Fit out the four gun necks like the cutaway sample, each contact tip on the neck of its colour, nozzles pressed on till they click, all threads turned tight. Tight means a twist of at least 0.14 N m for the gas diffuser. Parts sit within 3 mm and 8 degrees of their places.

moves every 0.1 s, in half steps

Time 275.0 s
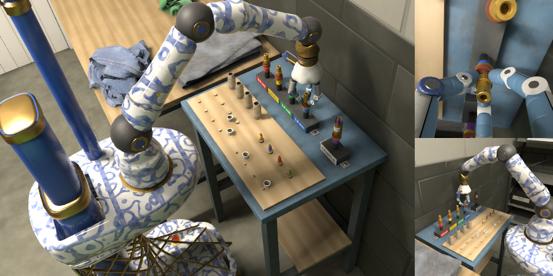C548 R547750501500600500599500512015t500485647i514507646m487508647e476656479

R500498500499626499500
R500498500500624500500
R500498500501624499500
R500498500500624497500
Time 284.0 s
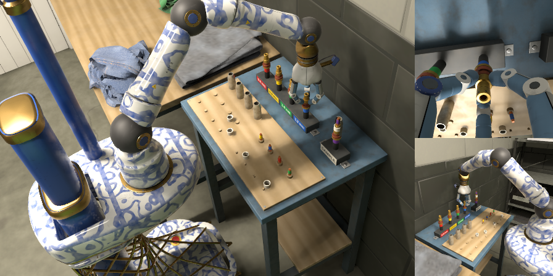C548 R547750501500600500478500402015t500484646i513508646m486508646e472660492

hold
hold
Rt500514493i484490490m517489490
R500500500500502500500t500523487i474484481m527483480
R500498500500516500500t500525485i471483477m530482476
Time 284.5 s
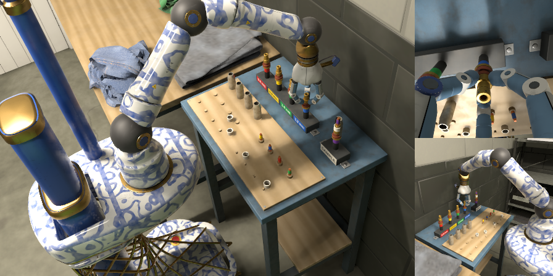C548 R547751501500600500476500403014t500485646i512508645m487508646e472660492

R500498500500530500500i471483477m530482476
R500498500500534500500t500524484
R500498500500532500500
R500498500500528500500m529481476
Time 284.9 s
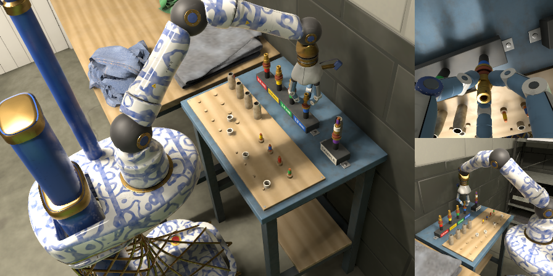C548 R547751502500600500456500410013t500486645i512507645m487508646e471661493

R500498500499524499500
R500498500500522500500
R500498500500520500500
R500498500500516500500
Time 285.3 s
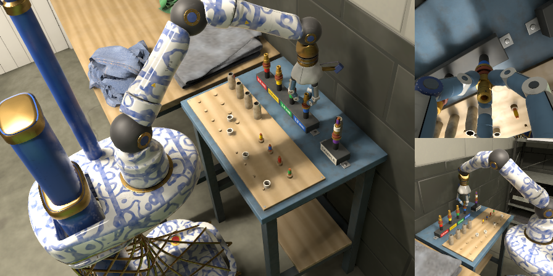C548 R547751502500600500442500419013t500486645i513507645m488509646e471661494

R500498500500516500500
R500498500500514500500
R500498500500512500500t500523485i469485476m527479476
R500498500501512499500
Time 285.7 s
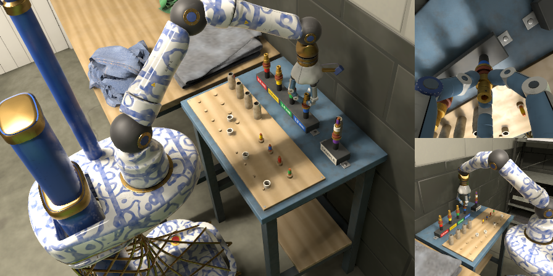C548 R547751502500600500435500424013t500486645i513507645m488509645e471662495

R500498500501512499500
R500498500500510500500
R500498500500510500500
R500498500500510500500
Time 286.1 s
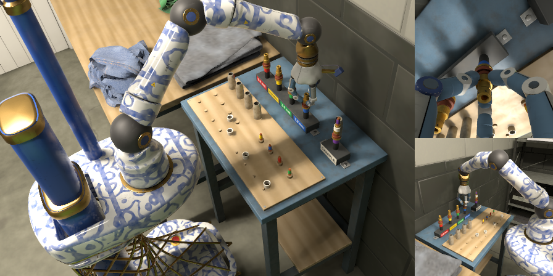C548 R547751502500600500429500430013t500486645i513507645m488509645e470662496

R500498500500510500500
R500498500500508500500
R500498500500508500500m527478476
R500498500500508500500
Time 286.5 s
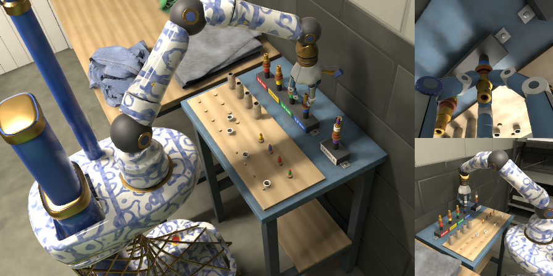C548 R547751502500600500425500434013t500486645i513507645m488509645e470662496

R500498500500508500500
R500498500500508500500
R500498500500508500500
R500498500500508500500
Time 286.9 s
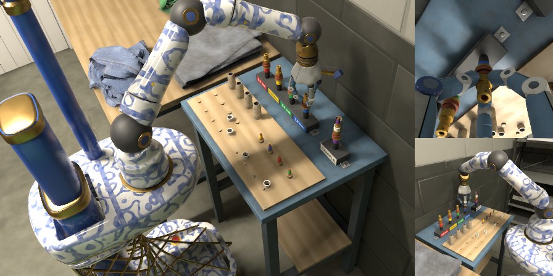C548 R547751502500600500421500439013t500486645i513507645m488508645e470662496

R500498500500508500500
R500498500501508499500
R500498500501508499500
R500498500500506500500
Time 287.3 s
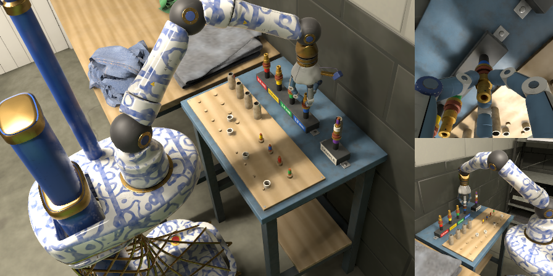C548 R547751502500600500418500443013t500486645i513507645m488508645e470662497

R500498500500506500500
R500498500500506500500
R500498500500508500500
R500498500500508500500i469486476m526478476
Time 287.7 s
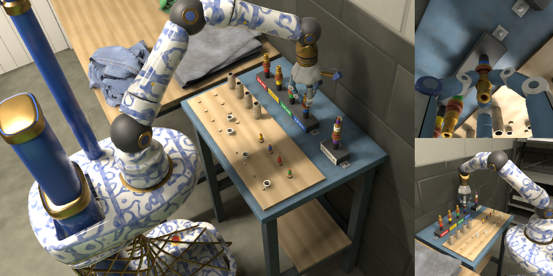C548 R547751502500600500415500447013t500486645i513506645m488508645e470662497

R500498500500506500500
R500498500500506500500
R500498500500506500500
R500498500500508500500
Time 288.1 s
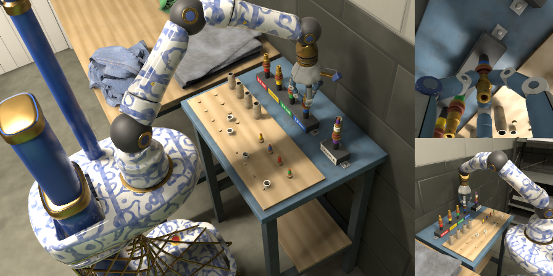C548 R547751502500600500413500450013t500486645i513507645m488508645e470663497

R500498500500508500500
R500498500500506500500
R500498500500506500500
R500498500500508500500
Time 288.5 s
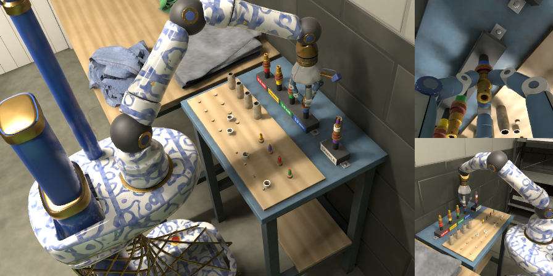C548 R547751502500600500411500454013t500486645i513507645m488508645e470663497

R500498500500508500500
R500498500500508500500
R500498500500506500500
R500498500500506500500
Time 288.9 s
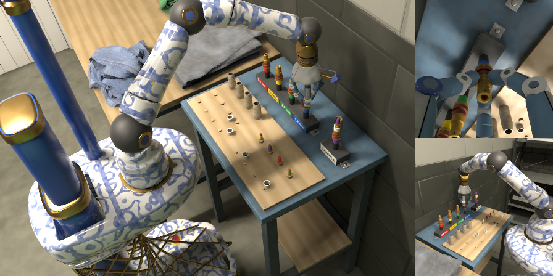C548 R547751502500600500409500458013t500486645i513506645m488508645e470663498

R500498500501506499500i468487476m526477477
R500498500501506499500
hold
hold
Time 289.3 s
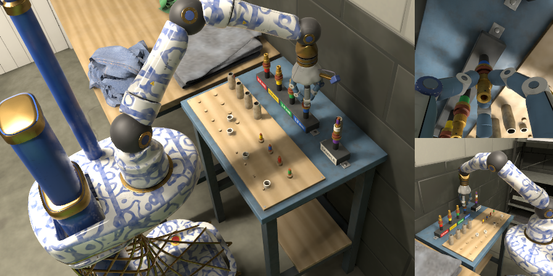C548 R547751502500600500408500461013t500486645i513507645m488508645e470663498

Rt500518490i475489483m520482484
Rt500506497i491496496m507493496
Rt500499500i501500500m500501500
Rt500499500m499501500
Rt500499500i501501500m499500500
Rt500498499i501501499m498500499
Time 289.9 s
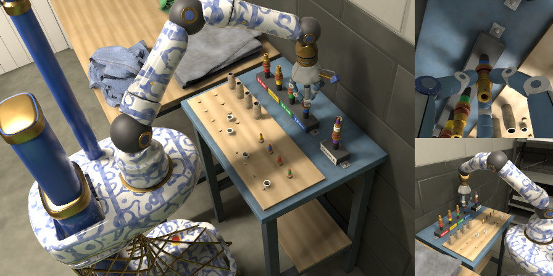C548 R547750502500600500408500461018t500483646i515508646m486510646e470663498

Rt500496499i502502499m497501499
Ri502502499m497501499
Rt500499500m498501500
Rt500499501i502502501m497501501
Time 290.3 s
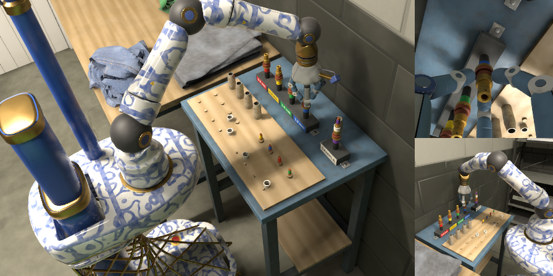C548 R547751502500600500408500461024t500480645i517509645m483510645e470663498

R500500500500496500500t500498501i502502501
R500498500500484500500t500498501
R500492500500472500500t500498501i502501501m498501501
R500474500500478500500
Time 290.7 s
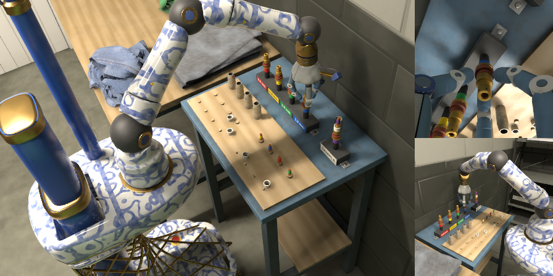C548 R547750502500600500414500450029t500478646i519511646m481511646e470662497

R498454496500488500500
R488440480499484501500
R476442461499468501500
R460466435500444500500
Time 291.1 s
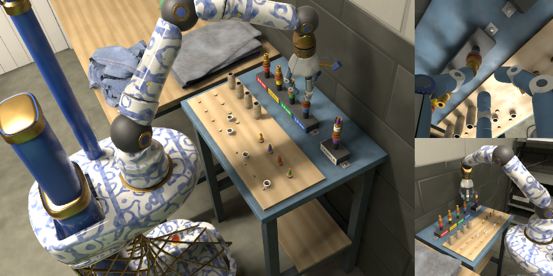C548 R544738496500600500424500435030t500477646i520511647m480512647e466656493

R450494414500422500500
R444514402499408501500e469450443
R444524402499398501500
R442530404499392501500
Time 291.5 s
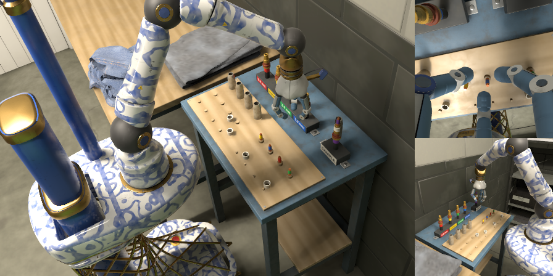C548 R532742477501600501482501402030t500477646i520511647m480512647e459645480

R442534404499388501500
R444538408499388501500
R445542409499388501500
R445548409499394501500
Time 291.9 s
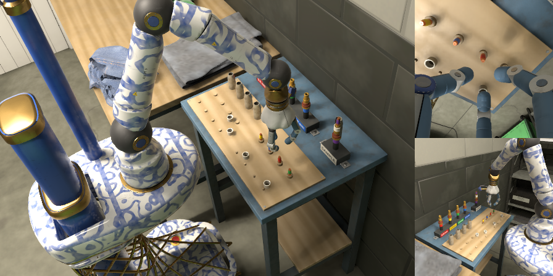C548 R520751458501600501558500418030t500477646i520511647m480512647e456639467

R447552411499400501500
R451556421499412501500
R459558433499426501500
R472556454499450501500
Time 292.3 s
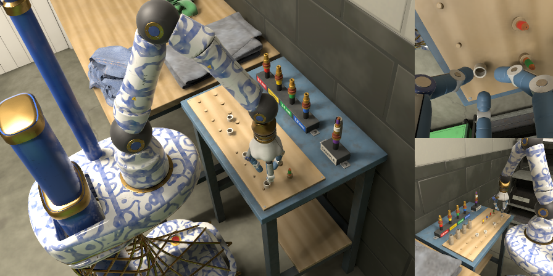C548 R511763442500600500593500464030t500477646i520511647m480512647e459639458

R485550475499470499500
R494532492499486499500
hold
hold
hold
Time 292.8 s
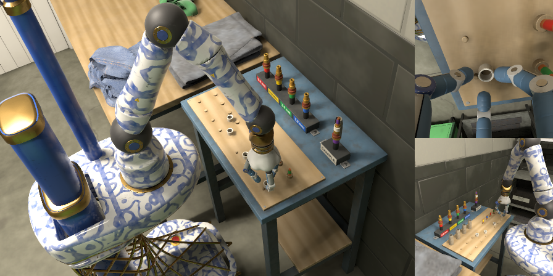C548 R510768440501600500596499473030t500477646i520511647m480512647e463641456

R503506503
R504516504
R504522504
R501520501
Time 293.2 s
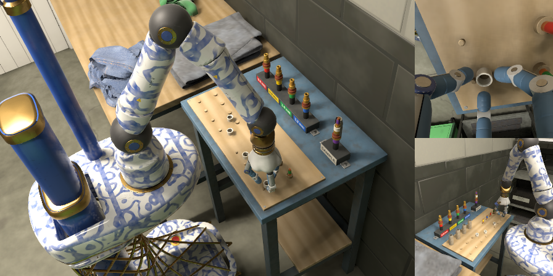C548 R510771441500600500596499473030t500477646i520511647m480512647e466642457

R499512501
R499504499
hold
R500500500
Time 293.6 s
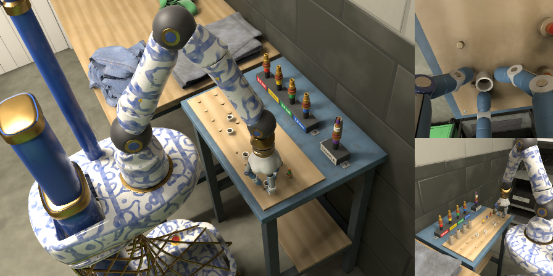C548 R510772441501600500596499473030t500477646i520511647m480512647e467643457

hold
hold
Rt500504500i496498500m504497500
hold
Rt500504500i495497500m505497500
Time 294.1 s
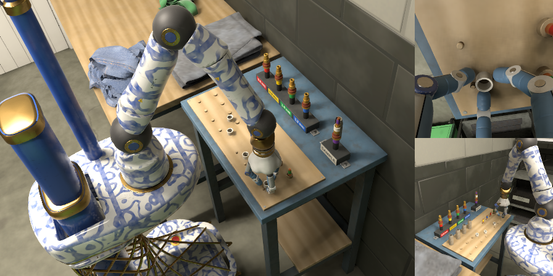C548 R510772441501600500596499473025t500480646i518510647m482510647e467643457

Rt500504500i495497500m505497500
Rt500504500i495497500m505498500
Rt500504500i495497500m505497500
Rt500502499i496498498m504498498
Rt500505497i492496495m508496495
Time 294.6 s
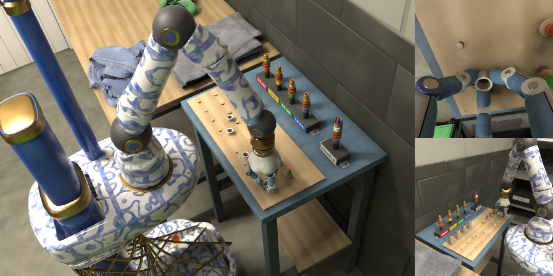C548 R510772441501600500596499473017t500483647i514508648m486508648e467643457

R500494500
R500482500i493496496m507496496
R500470500
R500460500
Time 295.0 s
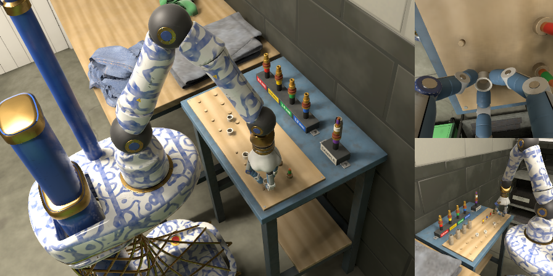C548 R510769441501600500596499473016t500483646i514508647m486508646e464641457

R507448510501492501500
R518438528500480503500
R531436549499466501500
R541440570500454500500
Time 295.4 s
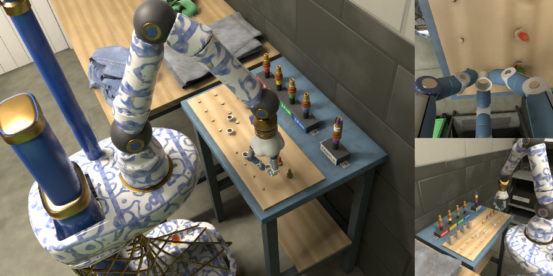C548 R513757446500600500599500486016t500483646i514508646m486508646e457638457

R550446581500444500500
R553450586501438501500
R553456589501434501500
R555460591500432500500
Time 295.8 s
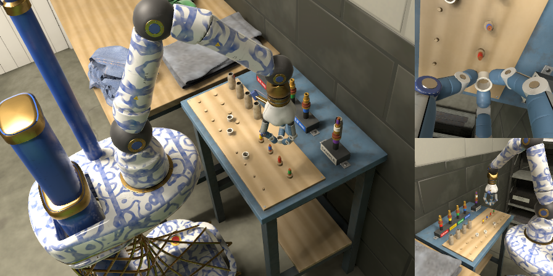C548 R524746464500600500596500529016t500483646i514508646m486508646e457638461

R555464591500432500500
R556468592503434500500
R555470593503436500500
R555474593501438499500e541532536
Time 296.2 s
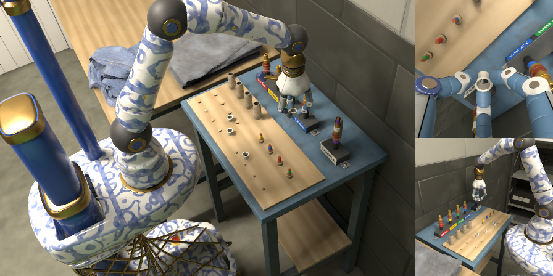C548 R536739482500600500572501570016t500483646i514508646m486508646e465643466

R553480589501444499500
R549488582501456499500
R540502563501468499500
R524520539501482499500
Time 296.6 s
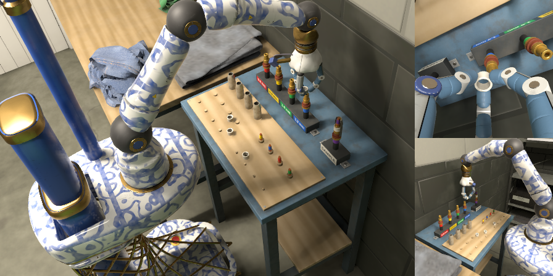C548 R545736498500600499547501588016t500483646i514508646m486508646e473651473

R510526515501492499500
hold
R500502500
hold
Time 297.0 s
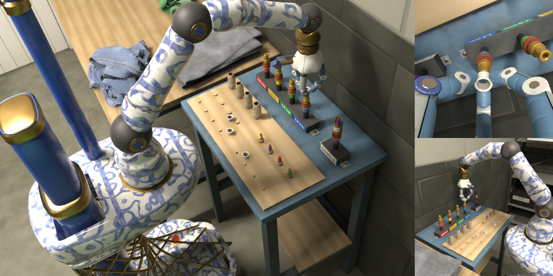C548 R547740501500600500541500591016t500483646i514508646m486508646e475653474

hold
R500504500
R499508501
R499512501
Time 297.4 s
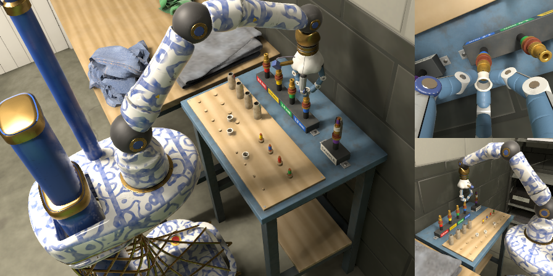C548 R547741502500600500542500591016t500483646i514508646m486508646e475653474

R500514500
R500516500
R500520500
R500520500
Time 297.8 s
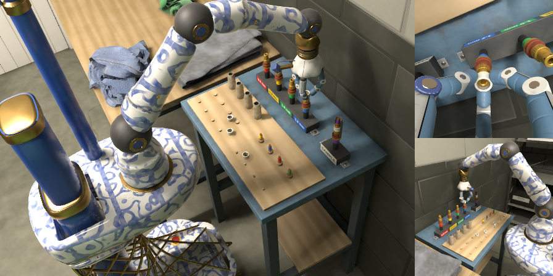C548 R547744502500600500542500591016t500483646i514508646m486508646e476654475

R500520500
hold
R500504500
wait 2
Rt500502499i497498498m503498498
Rt500499500i499500500m501500500
R500498500i501500500m499500500
Rt500498500i501501500m499501500
